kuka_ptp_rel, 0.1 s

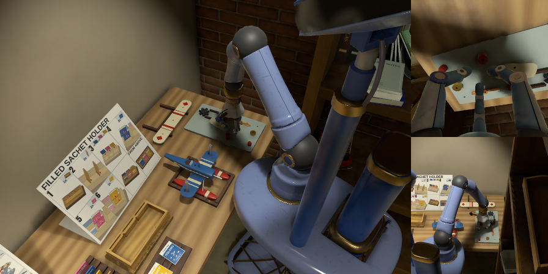R joints 7 37 -19 118 24 29 -13, 431 -156 64, -1 0 -100, 86 -51 -1, 34, tips 0 -25 147, 22 13 147, -21 12 147. Torso joints 574. Base. Camera -171 614 1075, 48 -48 -74, -74 -67 -5

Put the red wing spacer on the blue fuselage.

PTP_REL {A1 -1.12, A2 -0.41, A3 -0.41, A4 0.12, A5 -0.03, A6 0.35, A7 1.26}
